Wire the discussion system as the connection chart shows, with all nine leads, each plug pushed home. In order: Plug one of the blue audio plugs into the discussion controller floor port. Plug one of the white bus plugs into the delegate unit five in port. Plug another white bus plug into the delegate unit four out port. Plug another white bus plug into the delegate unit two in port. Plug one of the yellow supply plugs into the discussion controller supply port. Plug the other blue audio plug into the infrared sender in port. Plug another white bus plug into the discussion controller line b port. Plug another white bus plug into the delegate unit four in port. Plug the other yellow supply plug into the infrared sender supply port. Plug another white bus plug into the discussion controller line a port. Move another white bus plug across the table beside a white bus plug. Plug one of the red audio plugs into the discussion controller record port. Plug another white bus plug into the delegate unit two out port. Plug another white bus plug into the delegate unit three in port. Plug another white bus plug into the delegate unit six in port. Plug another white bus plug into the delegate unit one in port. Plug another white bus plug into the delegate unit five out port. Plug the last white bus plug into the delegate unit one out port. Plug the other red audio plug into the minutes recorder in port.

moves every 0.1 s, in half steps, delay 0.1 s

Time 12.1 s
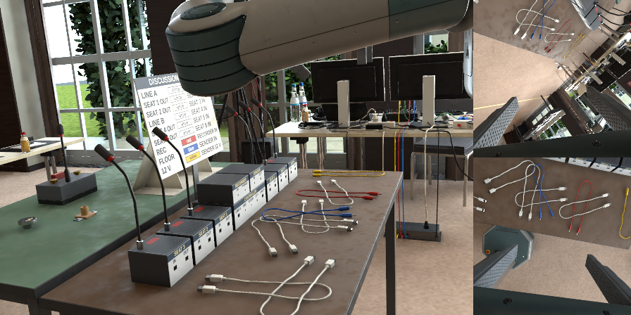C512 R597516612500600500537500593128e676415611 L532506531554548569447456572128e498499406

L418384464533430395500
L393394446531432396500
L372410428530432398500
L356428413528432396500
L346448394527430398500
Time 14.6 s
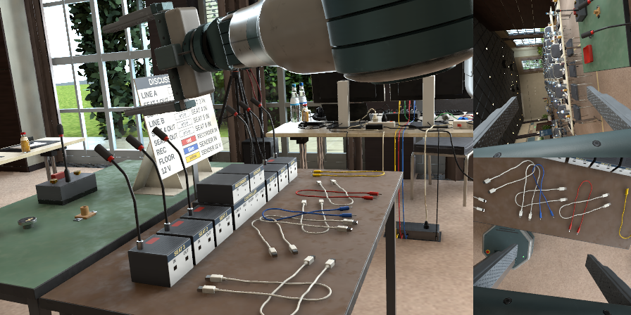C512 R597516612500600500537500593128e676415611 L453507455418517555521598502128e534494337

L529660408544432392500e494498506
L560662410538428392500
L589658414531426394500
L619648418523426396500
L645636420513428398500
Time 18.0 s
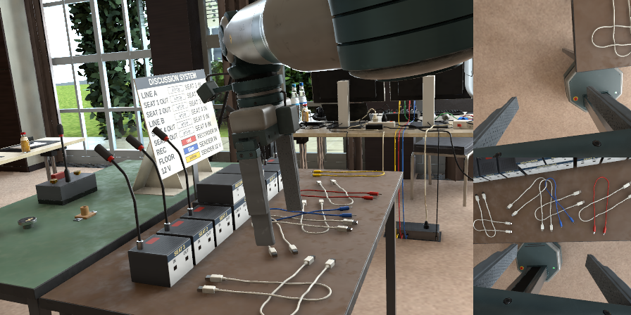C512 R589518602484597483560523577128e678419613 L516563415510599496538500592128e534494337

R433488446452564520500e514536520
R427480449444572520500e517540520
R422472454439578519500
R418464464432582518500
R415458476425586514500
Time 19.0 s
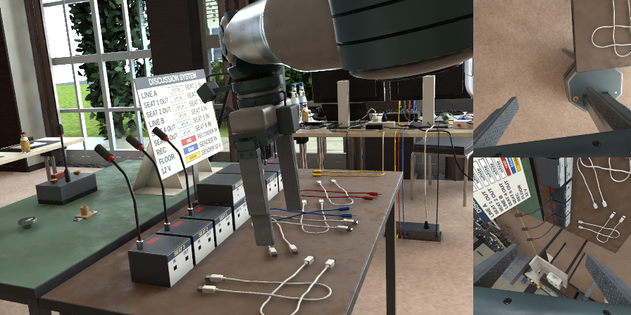C512 R555506592426555461565545439128e684436621 L516563415510599496538500592128e534494337

R444486583391602497500
R456506597385602494500
R472526606384602493500
R487550610381602490500e502570521
R506576606382604489500e497568520
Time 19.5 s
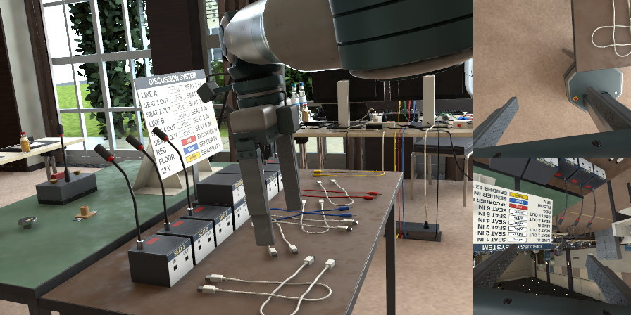C512 R544505611407536489500472404128e686449625 L516563415510599496538500592128e535494337

R522600597382604486500
R541622584384606484500
R559638566389606482500 L501498499
R566640544395604481500
R562624522401598484500
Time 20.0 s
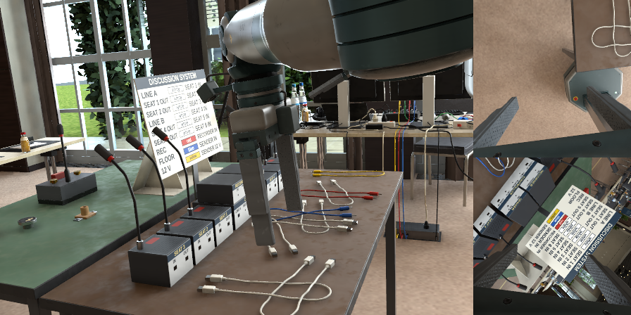C512 R551528630417552522444419480128e685463629 L516563415510599496538500592128e535494337

R551604502408594488500
R546590484414590488500
R543584467419588485500
R545576451425582483500
R546570439432578481500e456578510
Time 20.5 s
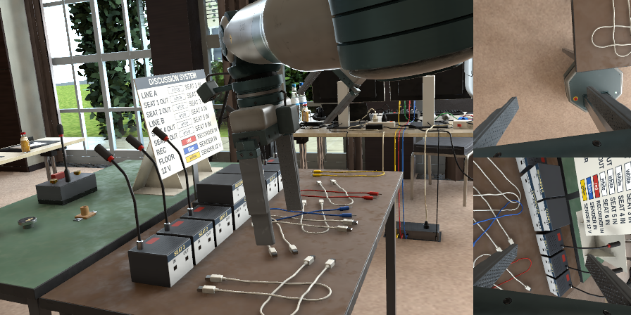C512 R561550628441576528455441567128e681478632 L516563415510599496538500592128e534494337

R547562432439572477500e453562510
R547552426446568472500
R547542423453562471500
R549532422459556471500
R549524424464550468500
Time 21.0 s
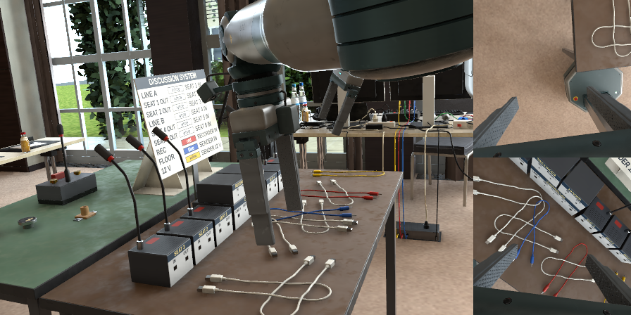C512 R570562614468593516492481598128e672491634 L516563415510599496538500592128e534494337

R547516429470546468500e451540505
R546508433474540469500e448532502
R545502440480536472500
R540498447484530473500
R536496454488526475500
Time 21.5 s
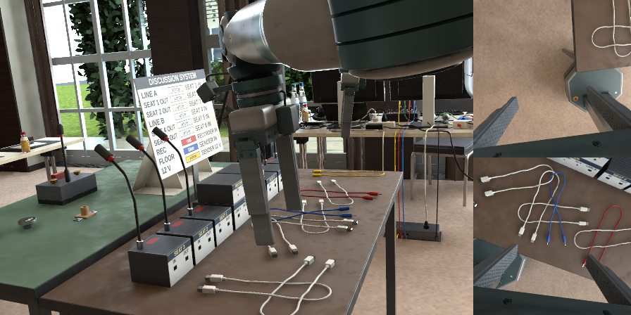C512 R579565600491600503522499598128e663498634 L515563415510599496538500592128e535493337

R532492461491520477500
R528492469493516479500
R525492474494514483500
R520492480497510486500
R515494487498508490500
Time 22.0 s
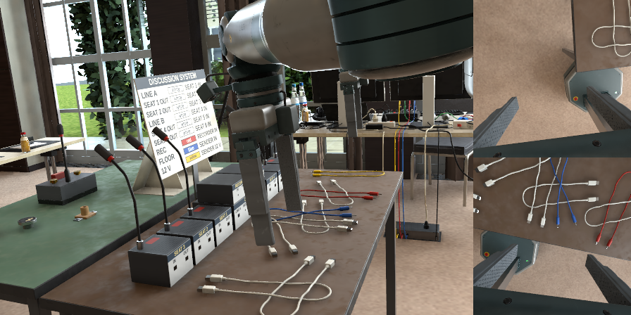C512 R585564593506600497535501594128e656502634 L515563415510599496538500592128e535493337

R510496493
hold
R503498497
hold
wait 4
R504498499
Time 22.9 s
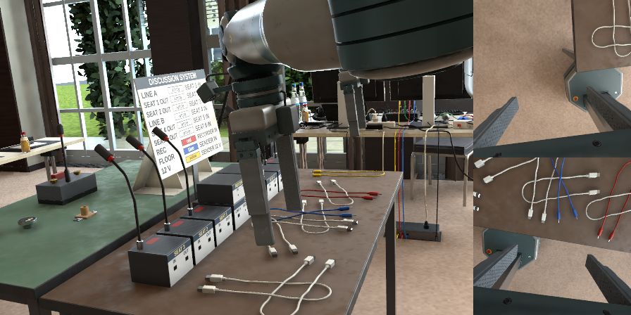C512 R587563591510599496538500593128e654503634 L516563415510599496538500592128e535493337

hold
hold
hold
hold
B501497500
B504489499
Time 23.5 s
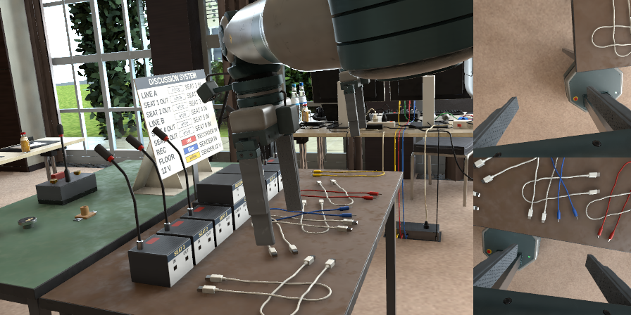C512 R587563591510599496538500593128e655503634 L516563415510599496538500592128e535493337

B507478499
B510467499
B513458498
B515451497
B517445497
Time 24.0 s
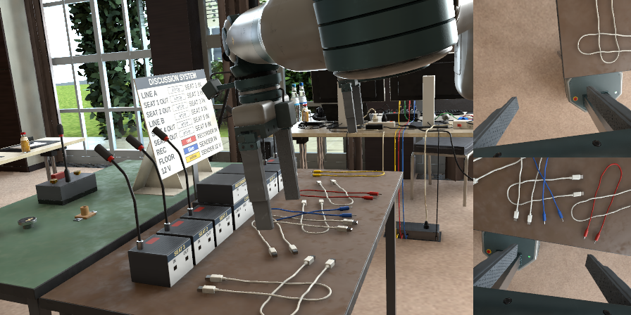C512 R589563609510599496538500592128e657503649 L516563433510599496539499592128e535494352

B518441497
B519438497
B519437496
B519438496
B519441497
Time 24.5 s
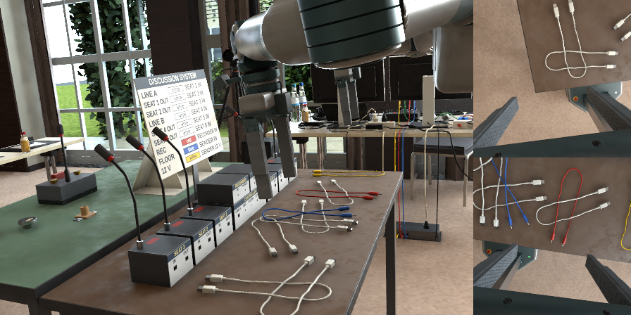C512 R594563644510599496539500592128e662503682 L519563469510599496540500592128e537493387

B517445497
B515451497
B513459498
B510467498
B507477499
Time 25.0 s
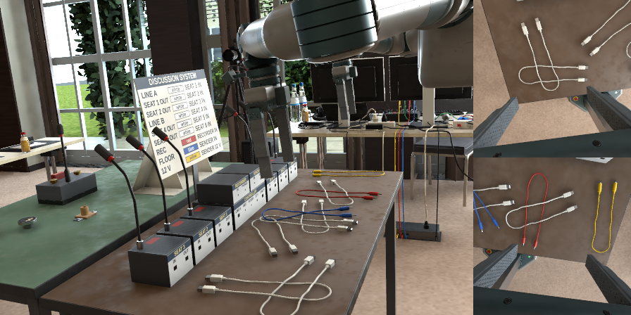C512 R598563674509599495540500592128e666503712 L522562500510599496541500591128e538493418

B504487499
hold
hold
hold
hold
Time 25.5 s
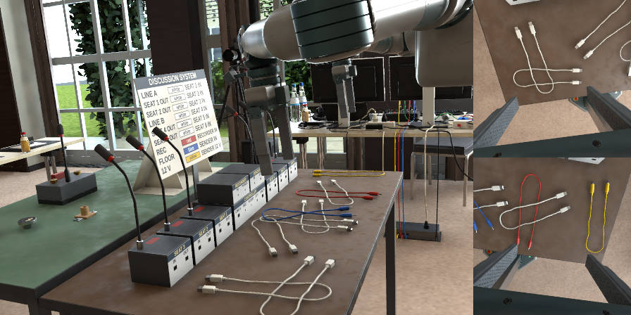C512 R599563678509599496540500591128e668503719 L522563504510599496541500591128e539493425

hold
R510512521 L516508527500516500460
R522524538 L530520552501534501460
R535538559 L548534583501556501460
R540544573500498500500 L561544607501570504478
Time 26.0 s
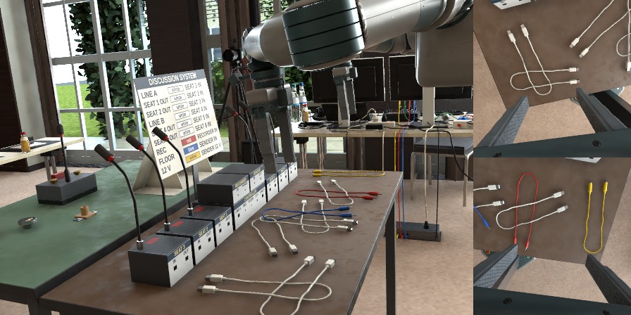C512 R600565682510599496541500591128e670502719 L524565509509599495551499586088e536495428

R538542570 L569550624503580503500
R530534558 L571552631503584503500
R519522535 L571554634503586503500e428582656
R510510515 L572554632504586501500
L574554631504586501500
